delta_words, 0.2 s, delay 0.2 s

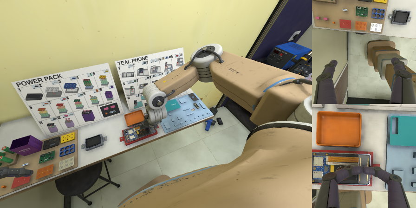R -29 594 344, -13 95 30, 93 0 38, 0, tips 0 -10 128, 0 5 128. L -422 384 34, 0 100 0, 86 0 51, 126, tips 0 75 146, 0 -74 147. Base. Head -30 50. Camera 619, 0 77 64, 100 0 0

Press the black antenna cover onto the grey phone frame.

R up 7 tipaway 0 open 10t500497502i500508503 L right 0 B500500500
